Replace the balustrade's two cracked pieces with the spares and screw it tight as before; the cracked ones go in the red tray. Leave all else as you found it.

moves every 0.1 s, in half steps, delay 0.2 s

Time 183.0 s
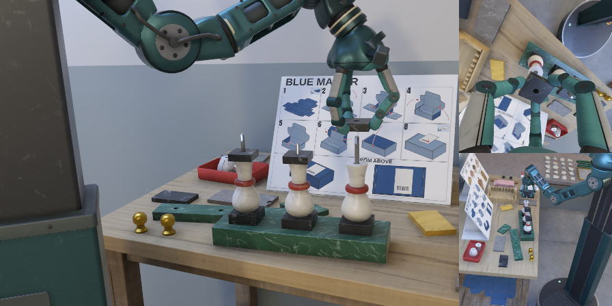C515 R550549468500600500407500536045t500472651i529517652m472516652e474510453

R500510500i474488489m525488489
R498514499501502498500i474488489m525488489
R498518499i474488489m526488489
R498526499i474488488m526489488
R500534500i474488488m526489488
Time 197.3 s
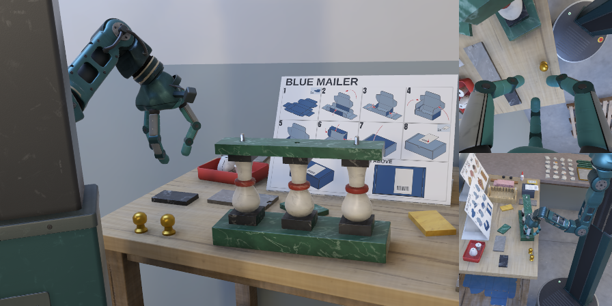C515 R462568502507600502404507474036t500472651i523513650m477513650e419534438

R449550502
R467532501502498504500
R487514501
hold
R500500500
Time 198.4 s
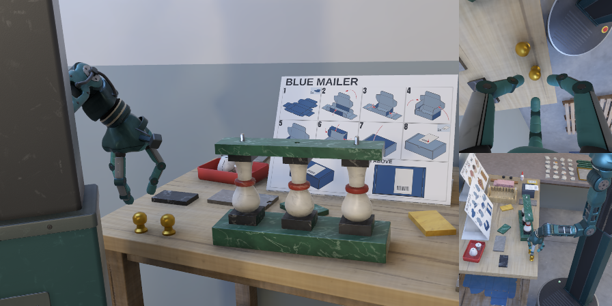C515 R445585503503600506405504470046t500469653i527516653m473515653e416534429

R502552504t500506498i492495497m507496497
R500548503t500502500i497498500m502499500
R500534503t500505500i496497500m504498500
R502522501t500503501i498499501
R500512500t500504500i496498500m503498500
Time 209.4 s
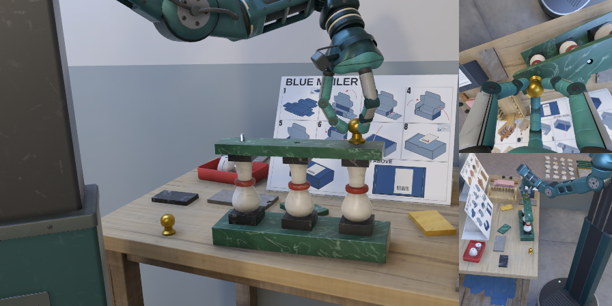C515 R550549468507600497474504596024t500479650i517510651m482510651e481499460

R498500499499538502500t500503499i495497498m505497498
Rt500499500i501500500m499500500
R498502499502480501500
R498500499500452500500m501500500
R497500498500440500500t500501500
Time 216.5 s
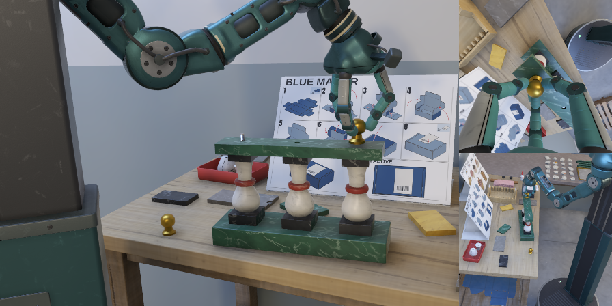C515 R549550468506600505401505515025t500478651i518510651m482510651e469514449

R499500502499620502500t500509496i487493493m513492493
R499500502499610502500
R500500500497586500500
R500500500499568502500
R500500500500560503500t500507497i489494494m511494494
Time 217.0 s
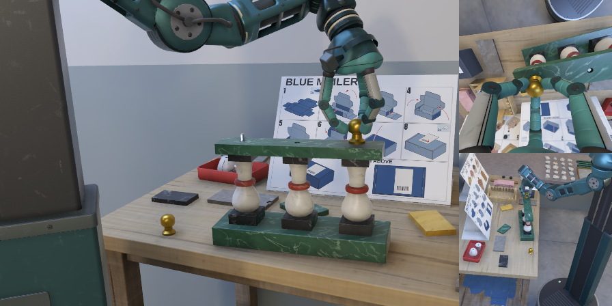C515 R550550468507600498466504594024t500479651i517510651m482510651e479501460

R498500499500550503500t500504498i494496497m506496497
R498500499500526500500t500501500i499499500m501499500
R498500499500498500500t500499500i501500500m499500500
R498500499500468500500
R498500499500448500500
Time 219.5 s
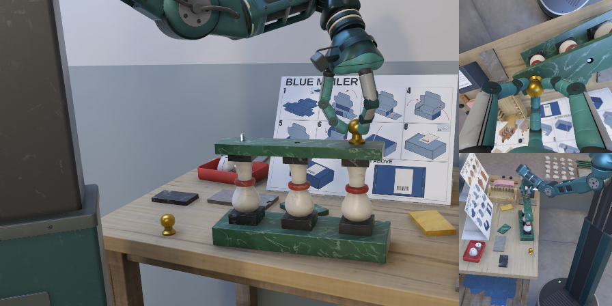C515 R550550468506600496481505598024t500479651i517510651m482510651e482496461

Rt500501500i499500500m501500500
R498500499500494503500t500499500i501500500m499500500
R498500499502466501500
R497500498500448500500
R497500498498442499500
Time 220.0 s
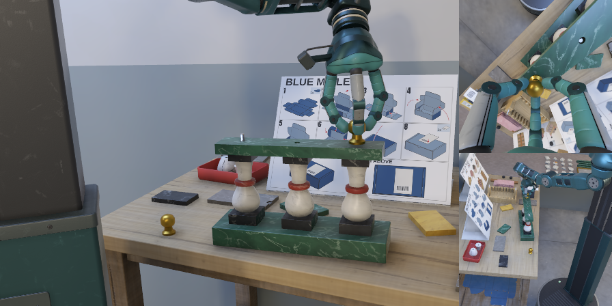C515 R550550468504600495511505599027t500478651i519511651m481511652e489485463

R500500500500430497500
R500502500501406498500t500501500m502499499
R498500499500390500500i499499499m502499499
R500498497500384497500
R500498497500382497500
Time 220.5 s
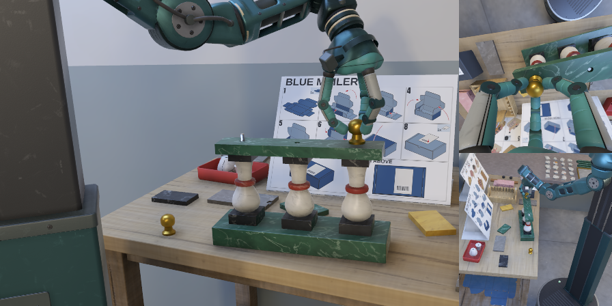C515 R550550468506600499450504586028t500477651i519511651m481511651e477504458

R501500498501382498500t500502499
R501500498501404498500t500501500i498499500m503499499
R500500500501450498500t500506498i493496497m508495496
R500500500500508500500t500510496i486492494m514492493
R499502502502566501500t500506498i491495496m509495496
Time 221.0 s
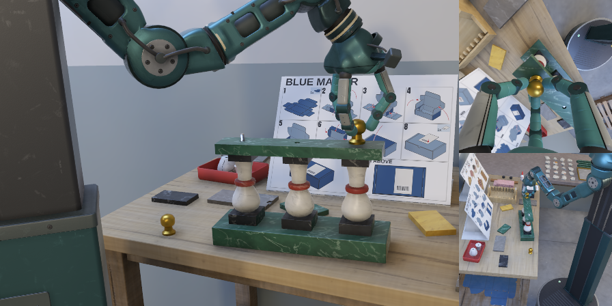C515 R550550468505600504400505507027t500477651i519511651m481511651e469515448

R499502502502604501500
R499502502499618502500t500506498m509495496
R499502502499620502500t500507497i490494495m511494495
R499502502499618502500t500509496i489493494m513493494
R499502502499608502500i488493494m514492494
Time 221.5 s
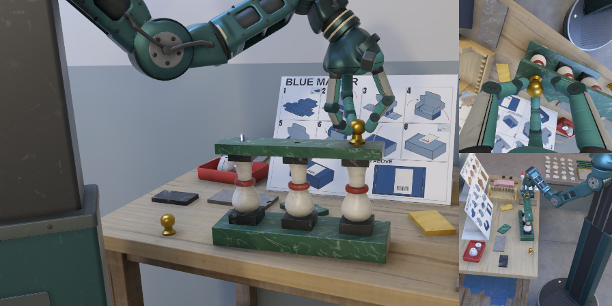C515 R549550468507600502418504557025t500478651i517510651m482511651e472511454

R500500500499584502500
R500500500499566502500
R500502500499558502500t500507498i490495496m511494495
R498500499499548502500t500505498i493496497m508495496
R498500499502526501500
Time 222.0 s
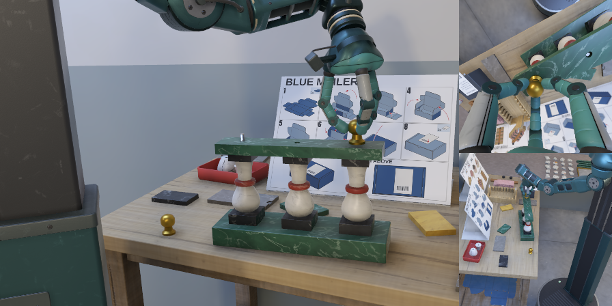C515 R550550468506600496493505600024t500479651i517510650m482510651e484493462

R498502499502508501500i491495496m510494495
Rt500506498
Rt500507497i490494495m511494495
Rt500504498i494497497m507496497
Rt500501500i499499500m501499500
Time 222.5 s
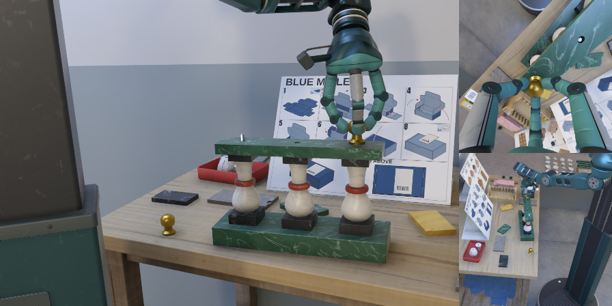C515 R550550468504600495515505599025t500479651i518510651m482510651e489483463

R498500499500490500500t500499500i501500500m499500500
R500502500500466500500
R498502499500448500500
R498500499498442499500
R500500500498432499500
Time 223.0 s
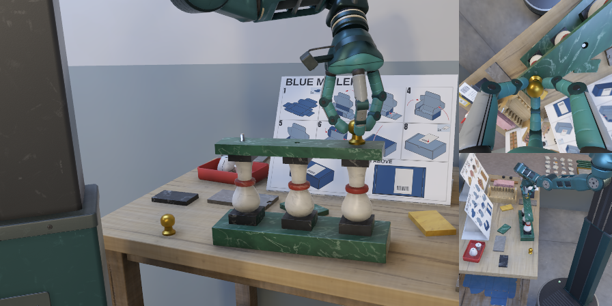C515 R550550468505600496499504600028t500477651i519511651m480511651e487488463

R500500500501408498500
R498500499501390498500m502499500
R500498497500384497500m501499500
R500498497500382497500i498499500
R500500497500382500500t500502500
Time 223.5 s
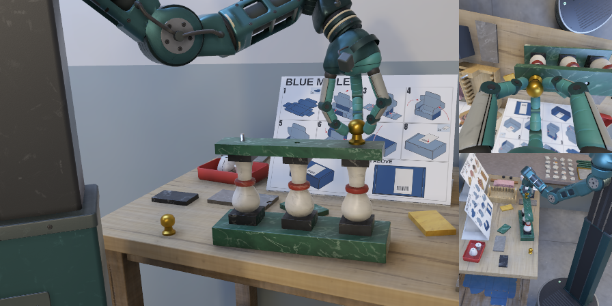C515 R549550468506600501426504567028t500477651i519511651m481511651e475507457

R501500498501400498500t500498501i501501501m499500501
R503500500501446498500t500503499i496498498m506497498
R500500500500502500500t500508497i489494495m512493495
R500500500500562500500t500511495i485492492m515491492
R499500502500602500500t500507497i489494495m512493494
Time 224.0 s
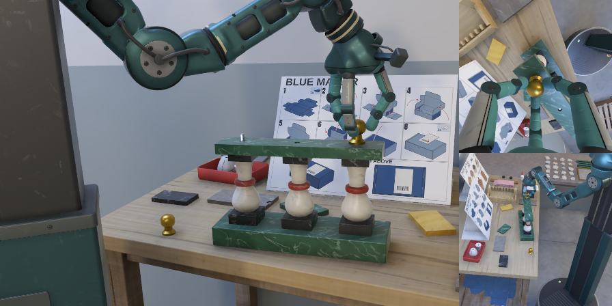C515 R550550468504600505400505496027t500477651i519511651m481511652e469515447

R499500502500616500500t500508496i488493494m513492493
R499500502499620502500t500509496
R500500500499620502500
R500500500499610502500
R500500500499584502500
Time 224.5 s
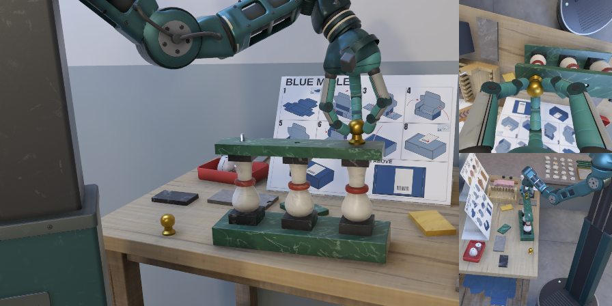C515 R550550468507600501431504572024t500479651i518510651m482510651e474508456

R500500500499564502500
R498500499499556502500
R498500499500550500500t500507498i491495496m510494495
R498500499500532500500t500502499i497498498m504498498
R498500499500508500500t500499500i501500500m499500500
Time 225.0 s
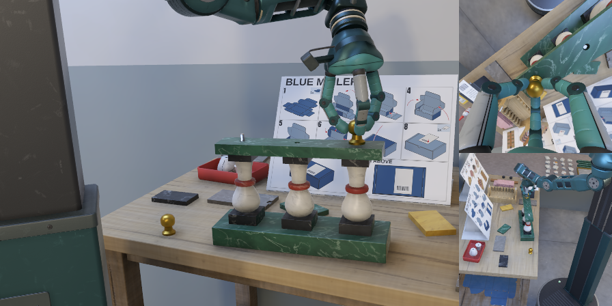C515 R550550468505600495505505600024t500479651i518510651m482510651e486489463

R498500499502478501500
R498500499502454501500
R498500499500444500500
R498500499498442499500
R500500500498424499500m502499500
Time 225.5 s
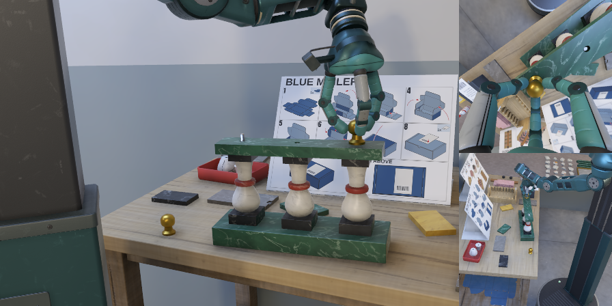C515 R550550468505600496492504600028t500477651i519511651m481511652e486491462

R500500500501400498500i499499500
R498500499501386498500
R498498496500382497500
R500498497500382497500t500502499i498499499m501499499
R501500498500386500500t500498501i500500501m501499500
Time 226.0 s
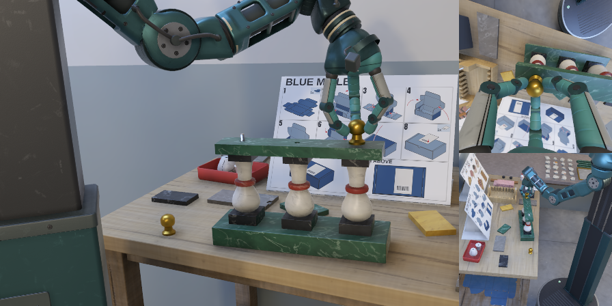C515 R550550468506600501426504568028t500477651i519511651m481511652e473509456

R503500500501422498500t500503499i495497498m507496497
Rt500508497i489493495m513493494
R500500500502532501500t500511496i485491492m516491492
R498500499500586503500
R499500502499612502500t500508497
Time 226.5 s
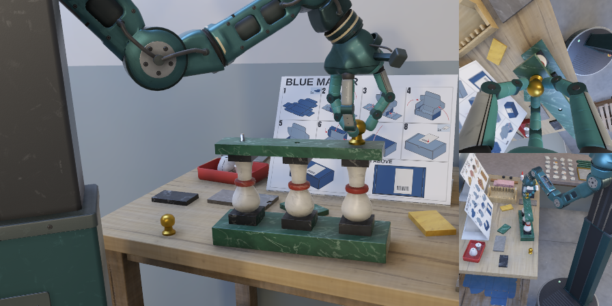C515 R550550468505600505400505498025t500478651i518511651m483510652e469515448

R499502502499618502500
R497502500500618500500i486492493
R498502499499618502500
R498500499499598502500
R498500499499572502500
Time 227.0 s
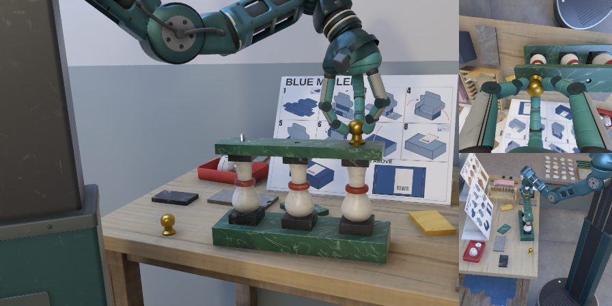C515 R550550468507600499449504586024t500479651i518510651m483510651e475507457

R498500499499558502500
R498500499500556503500
R498500499502542501500t500504498i493496497m508496496
R497500498500520500500t500499500i499500500m501500500
R498500499500490500500i501500500m499500500
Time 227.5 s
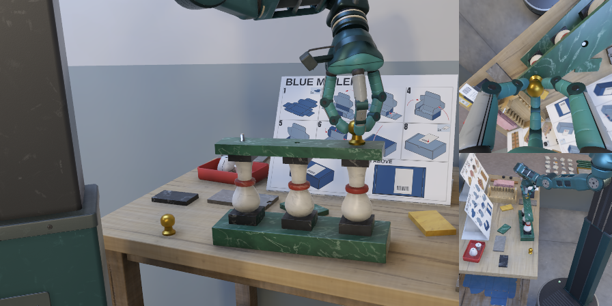C515 R550550468505600495510505599024t500479651i518510651m483510652e488487463

R497500500500464500500
R496502499500448500500
R498500499500442500500
R500500500500430500500
R500502500501408498500
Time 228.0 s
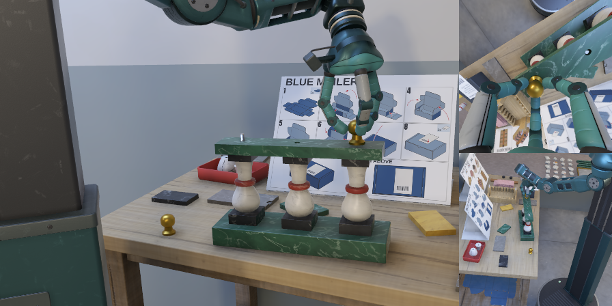C515 R549550468506600496487505599028t500477651i519511651m480511652e484493462

R498500499501390498500m502499499
R500498497501382498500t500501500
R500498497500382497500
R500500497500384497500t500502500
R501500498501404498500t500501500i497498499m504498499
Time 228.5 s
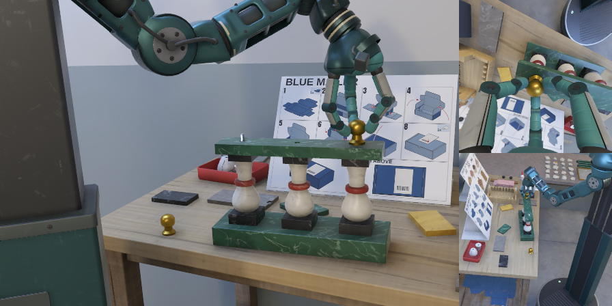C515 R550550468506600502412504547028t500477651i519511651m481511652e472511454

R503500500501450498500t500506498i491495496m510494496
R500500500500508500500t500510496i485491493m516491492
R497500500502566501500
R499500502502604501500
R499500502500618503500
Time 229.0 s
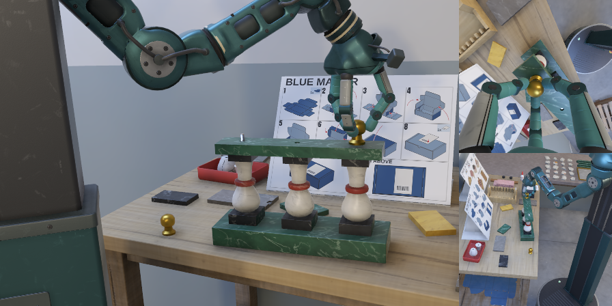C515 R549550468505600504400505507025t500479651i518510651m482510652e469515448

R499500502499620502500
R499502502499620502500
R500500500499606502500
R498500499499582502500
R498500499499562502500
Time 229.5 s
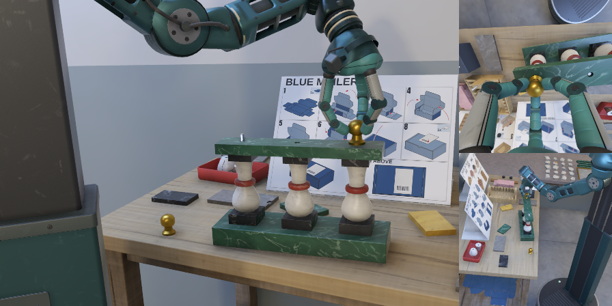C515 R550550468507600498460504591024t500479651i518510651m483510651e477504458

R500500500499556502500
R498500499500550500500t500506498i491495496m510494495
R498500499500528500500t500502499i497498499m503498499
R498500499502504501500t500499500i501500500m499500500
R498500499502474501500t500499500
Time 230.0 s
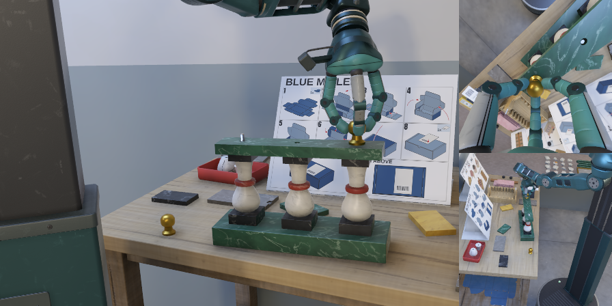C515 R550550468505600494513505599025t500479651i518510651m482510652e488485463

R498500499500452500500
R498500499498444499500
R498500499500438500500
R500502500500416500500
R500502500501394498500
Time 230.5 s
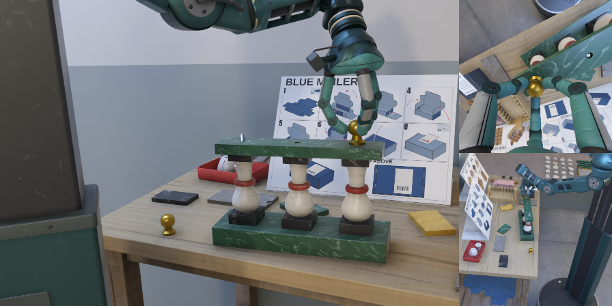C515 R550550468506600496480505598028t500477651i519511651m480511652e483495461

R498500499501386498500
R498498496500384497500
R500498497500382497500
R501500498501390498500t500501499
R503500500501432498500
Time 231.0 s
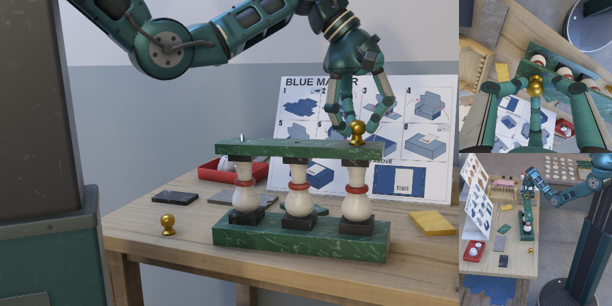C515 R549550468506600503407505535028t500477651i519511651m481511652e471512453

R501500498501476498500
hold
hold
R500500500500500500500t500498502i502501501m499501501
R500500500500508500500t500500502
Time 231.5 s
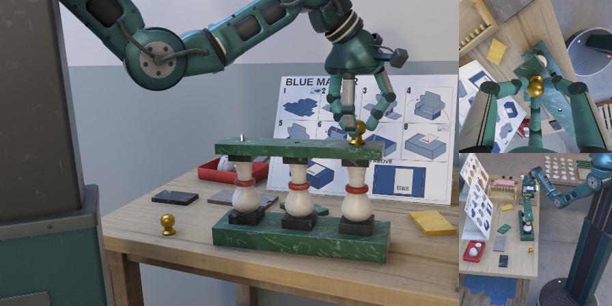C515 R550550468505600505400505494028t500477650i520511651m481511652e469515447

R497500500500548503500t500501502
R497502500500592503500t500501500i496498499m504498499
R500502503499614502500t500507497i489494496m512493495
R500502503499620502500t500511494i483490492m517490491
R500498503497618500500t500512495m516491492
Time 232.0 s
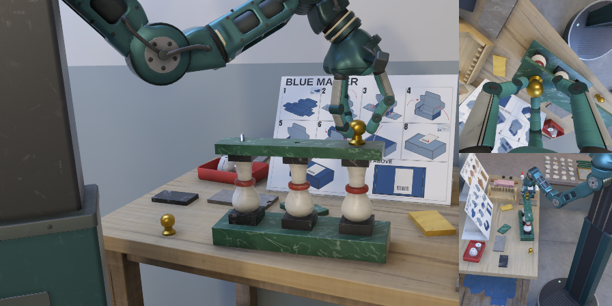C515 R549550468506600504408504539028t500477652i519511652m481511652e470514451

R500498500497614500500
R500498500497592500500
R500498500499570502500
R500498500500558500500
R498498499500554500500t500509496i489493495m512493494
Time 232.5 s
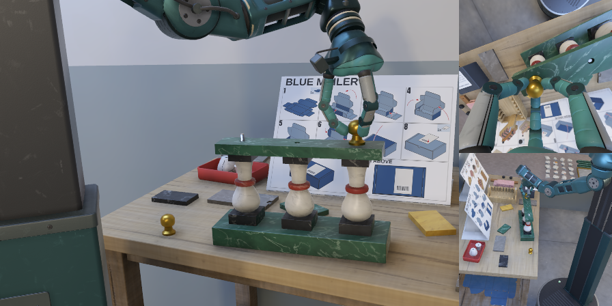C515 R550551468506600496476505597024t500478652i517510651m483510652e481498461

R500498497502538501500t500504499i495497498m505497498
Rt500499500i501500500m501500500
R498498499500486500500m499500500
R498498499500460500500t500498500i501501500m499501500
R497500498500448500500
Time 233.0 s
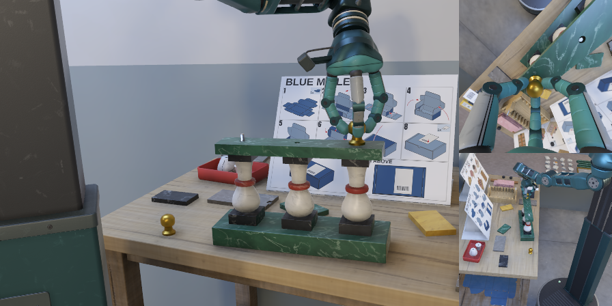C515 R550550468504600495514504599026t500478652i518510652m482510652e489483463

R498500499498444499500
R498500499498430499500t500501499m500500499
R500500500500406500500
R498500499500388500500t500501500
R500500497501382498500
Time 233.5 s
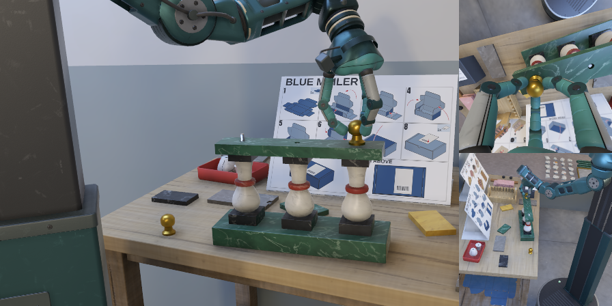C515 R550550468506600498457505590029t500476652i520511652m480511652e480500460

R500500497501382498500
R500500497501382498500
R501500498500410497500m499501500
R503500500501456498500t500505498i494497497m505497498
R500500500502514501500t500509496i488493494m512493495
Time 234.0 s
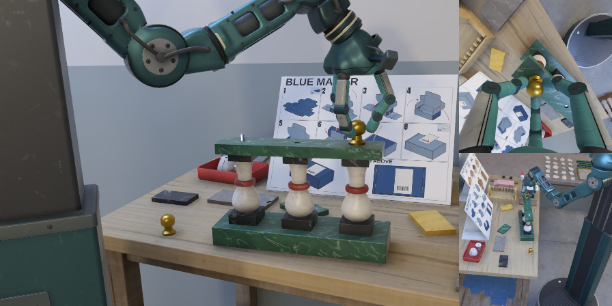C515 R550550468505600504400505505029t500477652i520511652m480511652e469514449

R497500500502572501500t500510496i487492494m513493494
R498500503500606500500t500506498i491495496m509495496
R498500503499618502500t500507497i491495496m510494495
R499500502499620502500t500508497i489494495m511493495
R500500503499620502500t500510496i488493494m513492494
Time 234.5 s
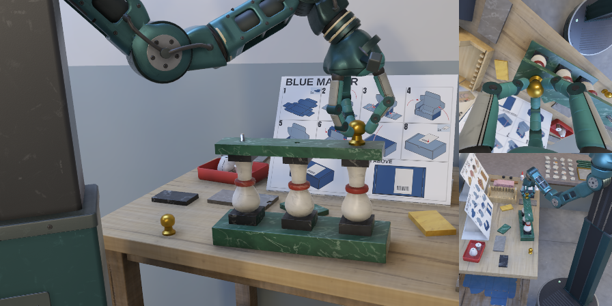C515 R550550468506600503413504549025t500479651i518510651m482511651e470513452

R499500502497606500500i487492494m514492493
R500500500497580500500
R500500500499560502500
R500500500500554503500
R500500500500548503500t500507497i491495495m510494495
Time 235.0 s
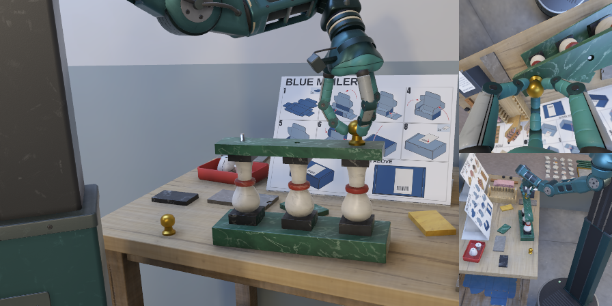C515 R550550468506600496487505599024t500479651i518510651m482510651e482497461

R500500500500528500500t500502499i497498499m503498499
R500500500500504500500t500499500i501500500m499500500
R500500500500476500500t500499500
R498500499500454500500
R498500499500444500500
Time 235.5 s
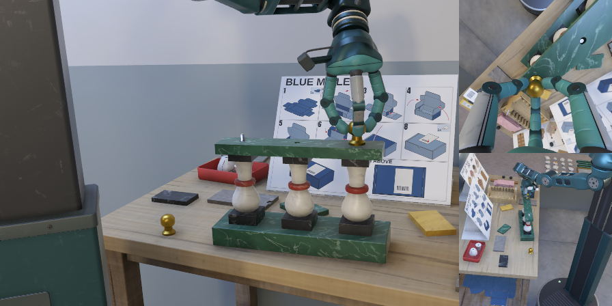C515 R550550468505600494511505599027t500478651i519511651m481511651e489483463

R498500499500440500500
R500500500500422500500
R498500499501398498500
R498500499501384498500
R500500497500382497500
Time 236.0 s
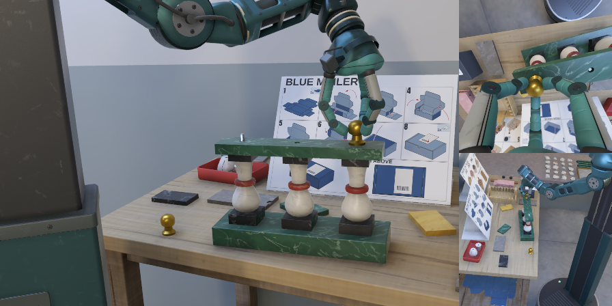C515 R550550468506600499450504587028t500477651i519511652m481511651e479502459

R500500497500382497500
R501500498500388497500t500498501i502501501m499500501
R501498498500426497500t500501500i499499500m501500500
R501500498500478500500t500505498i492495497m507496497
R500502500502540501500t500511495i485492493m514492493
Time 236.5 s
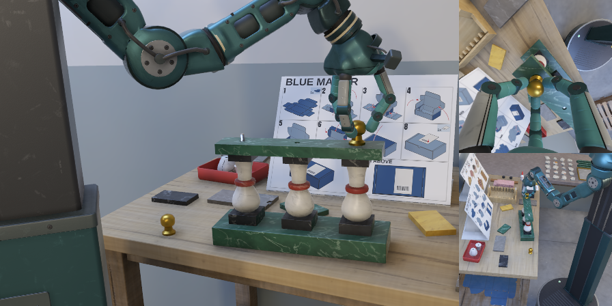C515 R550550468505600504400505500030t500476652i520512652m480511652e469515449

R499502502502590501500t500511496i485491493m515491493
R498500503500614503500
R499500502499618502500
R500502503499620502500
R499500502499618502500
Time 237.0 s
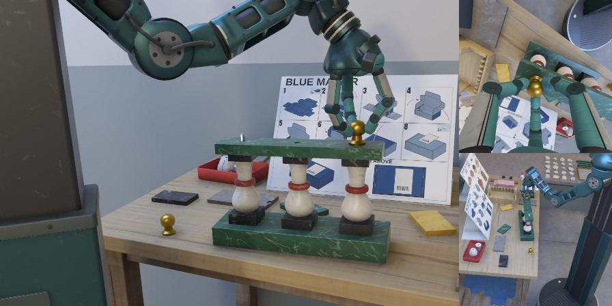C515 R550550468506600502418504557024t500479651i517510651m482510651e471512453

R499500502497596500500
R500500500497570500500
R500500500499558502500
R500502500500554503500
R500500500500542503500t500505498i493496497m507496497
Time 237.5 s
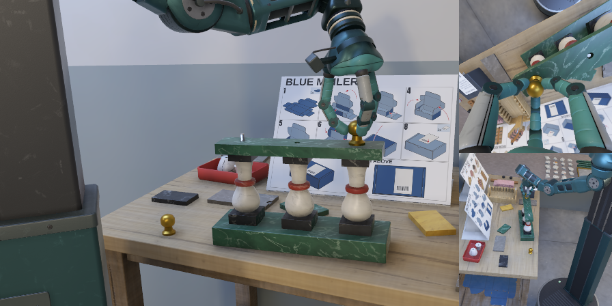C515 R550550468506600496491505599024t500479651i517510651m482510651e483496461

R498500499t500501500i500500501m501500500
R498500499500492500500t500499500i501500500m499500500
R498502499500464500500t500498500i501501500m499501500
R498502499500448500500i500500499
R498500499500444500500
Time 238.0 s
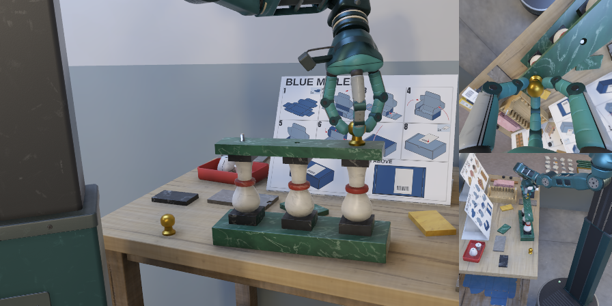C515 R550550468505600495508505600028t500478652i519511652m481511652e489484463

R498500499500434500500
R500500500501410498500t500501500
R500500500501392498500
R498500496500384497500
R498500496500382497500
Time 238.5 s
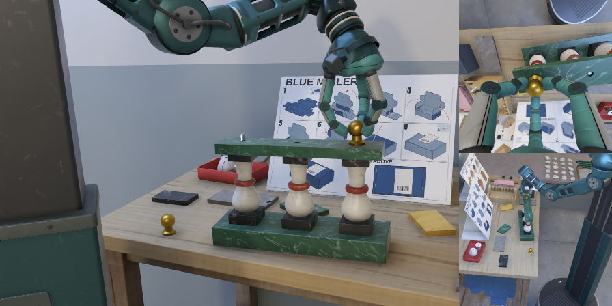C515 R550551468506600500443504582029t500477652i519511652m480512652e478503459

R500500497500382497500
R503498500500400497500t500499501i499499501m502499501
R503500500501446498500t500503499i496498499m504498499
R500500500502502501500t500508497i490494495m510494495
R497502500502562501500t500512495i484491492m515491492
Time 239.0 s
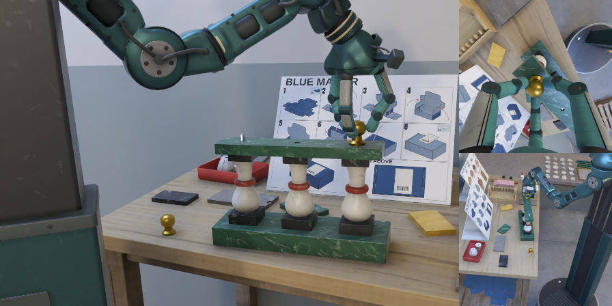C515 R550550468505600505400505497029t500477652i520511652m480511652e469515448

R499502502500602500500t500509496i488493494m512493494
R498500503499616502500t500509496i487493493m513493493
R499500502499620502500t500509496i487492493m514492493
R499500502499620502500
R499500502499610502500
